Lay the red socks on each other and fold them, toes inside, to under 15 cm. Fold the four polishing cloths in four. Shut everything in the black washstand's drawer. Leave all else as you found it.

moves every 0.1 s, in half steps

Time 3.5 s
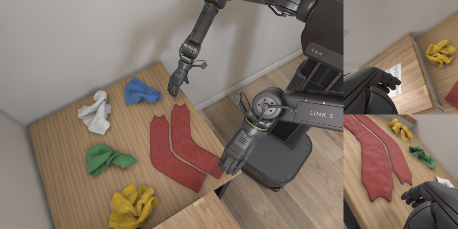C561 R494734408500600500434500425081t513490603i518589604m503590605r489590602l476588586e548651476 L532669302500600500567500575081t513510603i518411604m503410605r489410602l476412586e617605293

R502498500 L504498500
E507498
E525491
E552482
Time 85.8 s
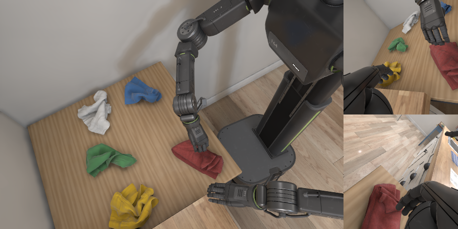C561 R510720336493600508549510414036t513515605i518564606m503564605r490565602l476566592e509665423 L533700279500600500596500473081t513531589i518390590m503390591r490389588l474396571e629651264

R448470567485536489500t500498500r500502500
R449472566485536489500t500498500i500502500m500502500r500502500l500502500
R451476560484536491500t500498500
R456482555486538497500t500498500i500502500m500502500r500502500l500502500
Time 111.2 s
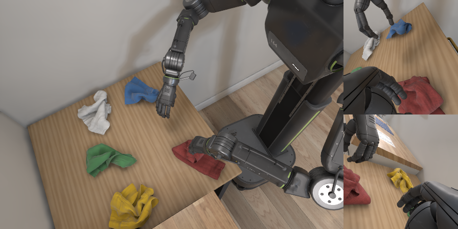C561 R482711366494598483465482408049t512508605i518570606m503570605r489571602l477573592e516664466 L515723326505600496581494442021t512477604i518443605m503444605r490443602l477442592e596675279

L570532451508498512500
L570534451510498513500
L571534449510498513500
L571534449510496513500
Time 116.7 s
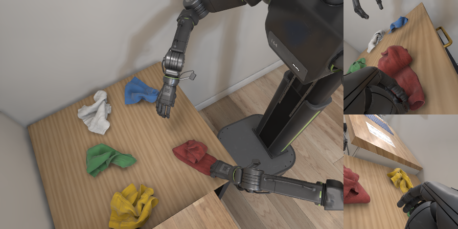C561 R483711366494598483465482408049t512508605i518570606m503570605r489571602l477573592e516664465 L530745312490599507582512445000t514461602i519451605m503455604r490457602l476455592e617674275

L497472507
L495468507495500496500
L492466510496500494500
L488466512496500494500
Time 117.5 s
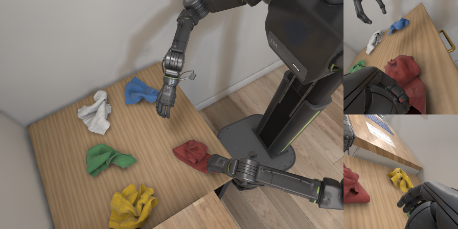C561 R482711366494598483465482408049t512508605i518570606m503570605r489571602l477573592e516664465 L527735315496600503583505444000t514461602i519451605m503455604r490457602l476456592e614673274

L483468515494502493500
L483468515496502494500
L482470517496502494500
L479472519496502494500
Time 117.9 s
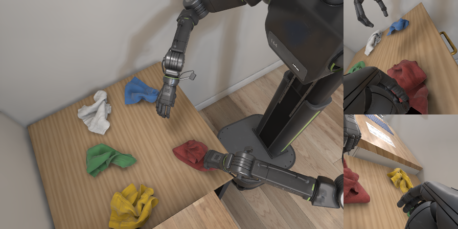C561 R482711366494598483465482408049t512508605i518570606m503570605r489571602l477573592e516664465 L524731316499600500582501443000t514461602i519451605m503455604r490457602l476456592e610673274

L476474521496502494500
L476476521494500493500
L476478522494500493500
L476478521494502493500
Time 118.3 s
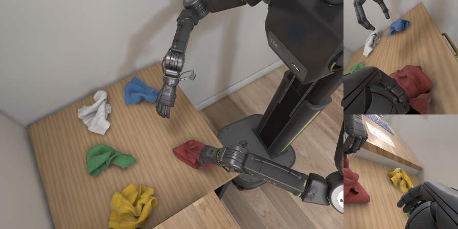C561 R482711366494598483465482408049t512508605i518570606m503570605r489571602l477573592e516664465 L520727320503600497582496442000t514461602i519451605m503455604r490457602l476456592e604674276

L476478522496502494500
L476478521496502494500
L476484522496502494500
L475490524494502493500
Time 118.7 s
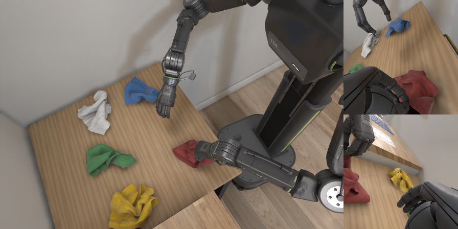C561 R482711366494598483465482408049t512508605i518570606m503570605r489571602l477573592e516664466 L516724323507600495581492442000t514461602i519451605m503455604r490457602l476456592e598674278

L473494523495502491500
L472496525493502491500
L470498525493502491500i498511496
L472498525492502492500
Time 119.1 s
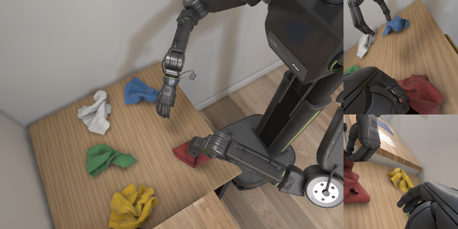C561 R482711366494598483465482408049t512508605i518570606m503570605r489571602l477573592e516664466 L511723327512599492580486441000t514461602i518452605m503455604r490457602l476456592e590675281

L473504523494502493500
L472508525494500493500m501503498
L472514525494500493500r500501500
L472516525492500492500
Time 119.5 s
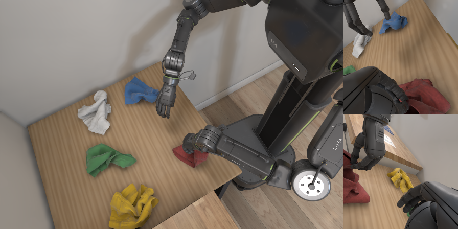C561 R482711366494598483465482408049t512508605i518570606m503570605r489571602l477573592e516664466 L507724330516598488579480441000t513460602i517451606m503455604r490457602l476456592e583676286

L471518523492500492500
L473518523492500492500
L476522522494500493500
L476524521495500491500
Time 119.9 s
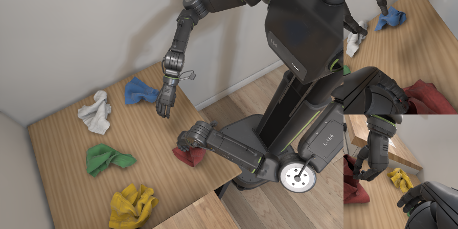C561 R482711366494598483465482408049t512508605i518570606m503570605r489571602l477573592e516664466 L502728334520597484577474442000t513460601i517451605m504454604r490458602l476456592e576676291

L477528519495500491500
L480528518494500493500
L486520512
hold
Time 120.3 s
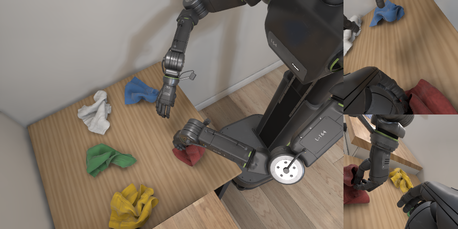C561 R482711366494598483465482408049t512508605i518570606m503570605r489571602l477573592e516664466 L499732336524595482576469443000t513460601i517451606m504454604r490458602l476456592e571677297

hold
hold
hold
hold
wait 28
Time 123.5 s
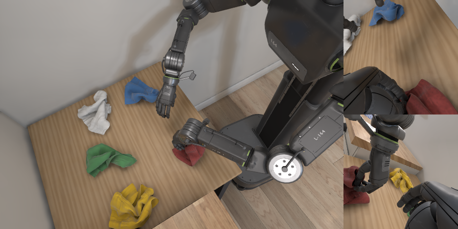C561 R482711366494598483465482408049t512508605i518570606m503570605r489571602l477573592e516664466 L498732337524595481576469443000t513460601i517451606m504454604r490458602l476456592e571677297

L499504502499500497500
L498510506
L495514507499500497500
L494516508497500497500
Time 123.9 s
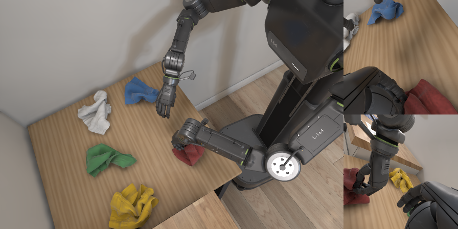C561 R482711366494598483465482408049t512508605i518570606m503570605r489571602l477573592e516664466 L498734337526595481576468443000t513460601i517451606m504454604r490458602l476456592e570677299

L496516509
L497514507497500497500
L498510506t501493497i500509496m500503499r500498500l500499500
Lt500503501i500504498m500499500r500494500l500495500
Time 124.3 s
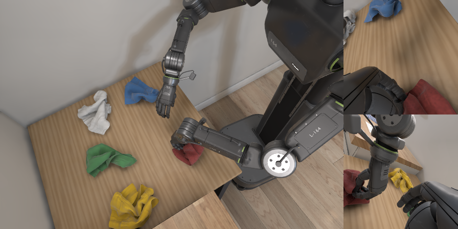C561 R482711366494598483465482408049t512508605i518570606m503570605r489571602l477573592e516664466 L497736338527594480575466444000t514460601i518451605m503454604r490457602l477455592e568677301

L499502502t499510503i500500499m500497501r500493500
Lt499513503i500499500m500495501r500493500l500493500
L501500503t499513503i500497500m500494501r500495500l500494500
Lt500507501m500497500
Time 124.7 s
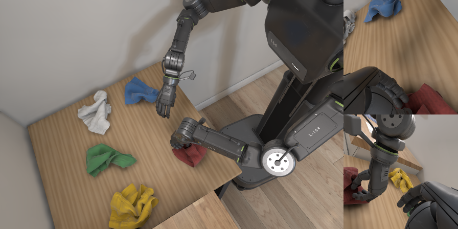C561 R482711366494598483465482408049t512508605i518570606m503570605r489571602l477573592e516664466 L496737339527594479575466444011t512473605i518449605m503449605r490450602l477448592e568677302

Lt500502500i500499500m500499500r500498500
Lt500501500i500498500m500498500r500497500l500498500
hold
L500500500
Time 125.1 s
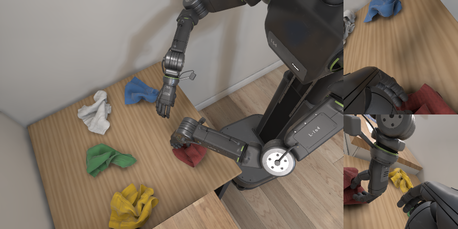C561 R482711366494598483465482408049t512508605i518570606m503570605r489571602l477573592e516664466 L496737339527594479575466444014t512474605i518447605m503447605r490447602l476445592e568677302

hold
hold
hold
hold
L499484502503500503500l500499500
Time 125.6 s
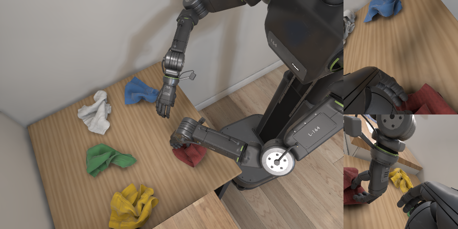C561 R482711366494598483465482408049t512508605i518570606m503570605r489571602l477573592e516664466 L496737339527594480575466444015t512474605i518447605m503446605r489446602l476445592e567677302

L496470505504500506500t500501500i500499500m500499500r500499500
L493460506505500509500
L492456508505500509500t500502500i500499500r500499500l500499500
L491454507505500509500t500501500
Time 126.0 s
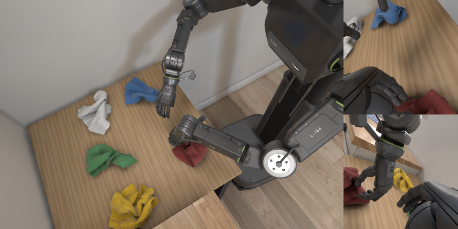C561 R482711366494598483465482408049t512508605i518570606m503570605r489571602l477573592e516664466 L495731340523596482577470443017t512476605i518446605m503446605r489445602l476444592e568676301

L493452506507500509500t500502500i500498500m500498500r500498500l500497500
L512446492512500514500t500502500
L534438475514500519500i500498500m500498500r500498500
L553432461517500522500t500503500i500497500m500498500r500497500l500498500e571494421
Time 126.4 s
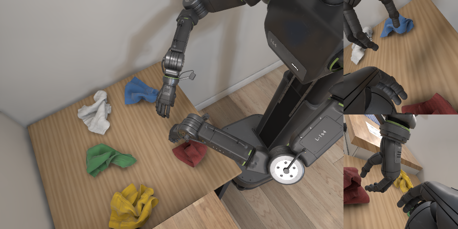C561 R482711366494598483465482408049t512508605i518570606m503570605r489571602l477573592e516664466 L496723339516598488579480441021t512478605i518444605m503444605r489443602l476441592e571676296

L562432454517500522500m500498500r500498500
L565444447514498519500t500503500i500497500m500498500r500498500l500498500
L566462441510496513500m500498500r500498500l500498500
L563474435508494508500i500498500m500498500r500498500l500498500
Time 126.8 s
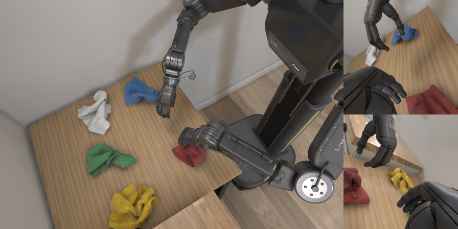C561 R483711366494598483465482408049t512508605i518570606m503570605r489571602l477573592e516664466 L505714331506600495581492441027t512480605i518441605m503441605r489441602l476439592e584674284

L564482433505492504500t500502500m500498500r500498500l500498500
L562482433505492504500i500498500m500498500r500498500l500498500
L565484432505492504500t501502500m500498500
L565484432504494506500t501502500i500498500m500498500r500498500l500498500
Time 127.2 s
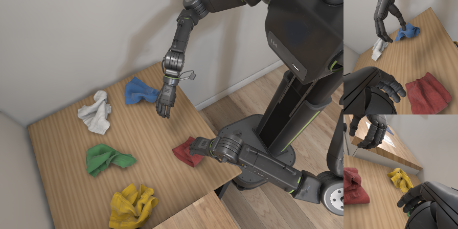C561 R482711366494598483465482408049t512508605i518570606m503570605r489571602l477573592e516664466 L515712320503600498583496445031t512482605i518439605m503439605r489438602l476437592e597671275

L563482431502494505500t500502500m500498500
L562482433502492505500t500502500i500498500r500498500l500498500
L559484436503492503500
L545488454
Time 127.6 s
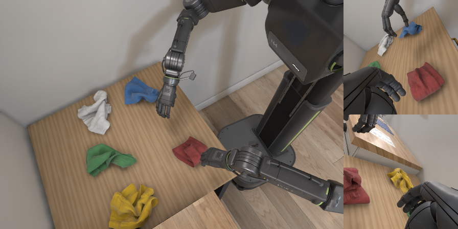C561 R483711366494598483465482408049t512508605i518570606m503570605r489571602l477573592e516664466 L523709311500600499585499448034t513484605i518437605m503437605r489437602l476435592e611665269

hold
hold
hold
hold
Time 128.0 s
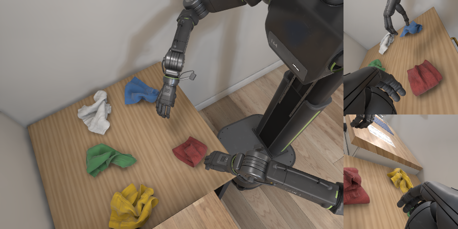C561 R482711366494598483465482408049t512508605i518570606m503570605r489571602l477573592e516664465 L526709307500600500586500449035t513484605i518437605m503437605r489436602l476435592e615662267

hold
L483510521498504499500t500502500i500498500m500498500r500498500l501498500
L464520539497506497500
L449530555496508494500t500504500i500496500m500496500r500496500l500496500
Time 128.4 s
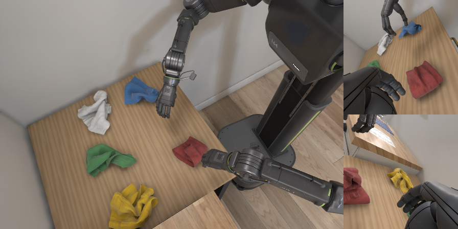C561 R483711366494598483465482408049t512508605i518570606m503570605r489571602l477573592e516664466 L523711310501600499585499447038t512486605i518435605m503436605r489435602l477433592e612664269

L443534561495508491500t500502500i500498500m500498500r500498500l500498500
L441534564494510493500t500505500i500496500m500495500r500496500l500496500
L443534565494510493500t500502500i500499500m500498500r500499500l500498500
L443532565494510493500t500505500i500495500m500495500r500495500l500496500
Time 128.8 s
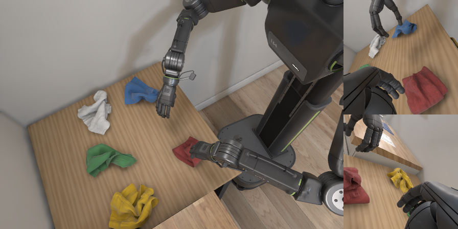C561 R482711366494598483465482408049t512508605i518570606m503570605r489571602l477573592e516664465 L515716319505600497582494443045t512489605i518432605m503432605r489431602l477429592e599671275

L444534563494508493500l500497500
L454540554494506493500
L464550546495504496500
L475556539495502496500
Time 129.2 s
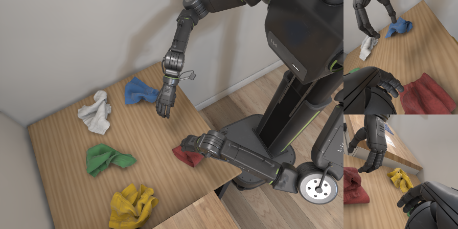C561 R482711366494598483465482408049t512508605i518570606m503570605r489571602l477573592e516664466 L506723328510599493580488441051t512492605i518428605m503428605r489428602l477426592e588676283

L479558535495500496500
L487550525
L494540515
L500532506
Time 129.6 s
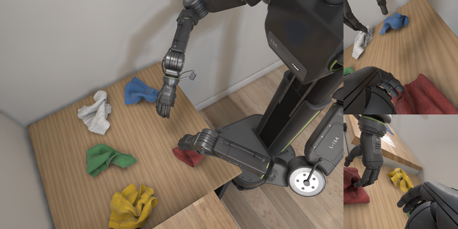C561 R482711366494598483465482408049t512508605i518570606m503570605r489571602l477573592e516664466 L504731332511599491579486441052t512493605i518428605m503428605r489428602l477426592e584679289

L502528501
L503526499
L503524499
L502524501
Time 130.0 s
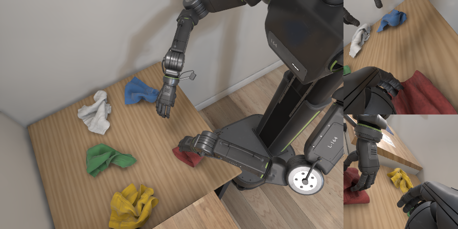C561 R482711366494598483465482408049t512508605i518570606m503570605r489571602l477573592e516664466 L504736332511599492579486441052t512493605i518428605m503428605r489428602l477426592e584680290

L502524501
hold
L503510499
hold
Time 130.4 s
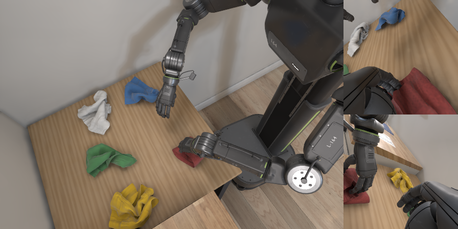C561 R482711366494598483465482408049t512508605i518570606m503570605r489571602l477573592e516664466 L504738332511599491579486441052t512493605i518428605m503428605r489428602l477426592e584681291

hold
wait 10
L502504501
L502510501
L502514501
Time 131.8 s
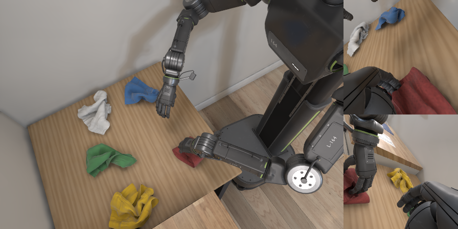C561 R482711366494598483465482408049t512508605i518570606m503570605r489571602l477573592e516664466 L504739332511599491579486441052t512493605i518428605m503428605r489428602l477426592e584681291

L503514499
L508510497
L514506493
L518504488
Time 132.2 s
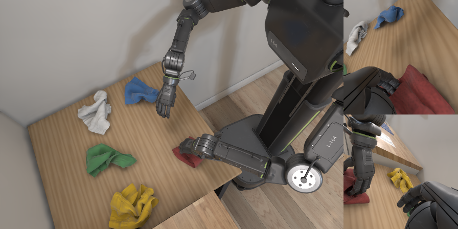C561 R482711366494598483465482408049t512508605i518570606m503570605r489571602l477573592e516664466 L505741332511599492579486441052t512493605i518428605m503428605r489428602l477426592e585682291

L519502484i499501500
L519502484
L519502484t501501500
L515502489
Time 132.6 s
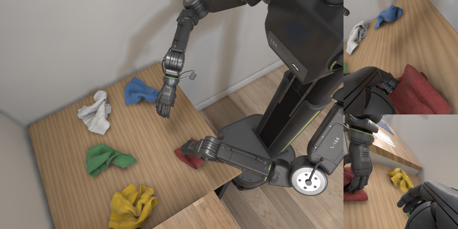C561 R482711366494598483465482408049t512508605i518570606m503570605r489571602l477573592e516664466 L507741330511599492579486441052t512493605i517428605m503428605r489428602l477426592e587682289

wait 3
Lm501501500
Lt500500499
Li501501501
Lm500501500
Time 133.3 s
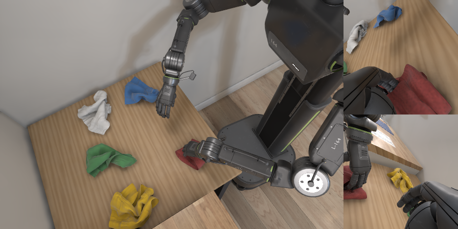C561 R482711366494598483465482408049t512508605i518570606m503570605r489571602l477573592e516664466 L508741329511599492579486441053t513493604i518428606m504428605r489428602l477426592e588682289

hold
Lt500500501
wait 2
L515500489i500501499
L529500477t500496500i500499499r500505500l500504500
L541500469t500491500i499502500m500502500
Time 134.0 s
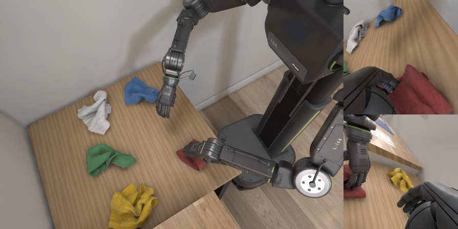C561 R482711366494598483465482408049t512508605i518570606m503570605r489571602l477573592e516664466 L509741328511599492579486441052t513493605i518429605m504428605r489428602l477427592e590681288

L545502464t500486499i499505500m500504500l500504500
L547502465t500491499i500505500r500503500l500503500
L547500465m500505500r500504500l500504500
L545500464i500503500m500505500r500506500l500505500
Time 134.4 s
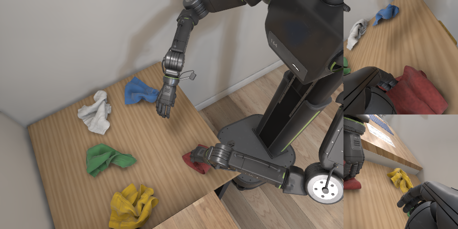C561 R483711366494598483465482408049t512508605i518570606m503570605r489571602l477573592e516664466 L516741322511599492579486441038t513483604i518432605m504432605r489434602l477433592e596680283

L545500464t499500500l500505500
L545500464t500501500r500504500
L544500466m500502500l500502500
L533500477
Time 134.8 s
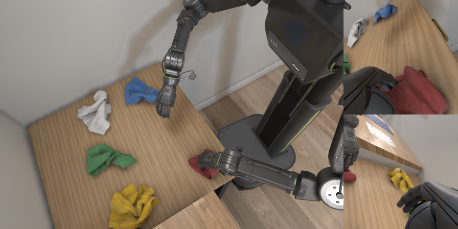C561 R482711366494598483465482408049t512508605i518570606m503570605r489571602l477573592e516664466 L523741317511599492579486441037t513484604i517433605m504435605r489439602l477437592e603678279

L519500486r500501500l500501500
hold
hold
hold
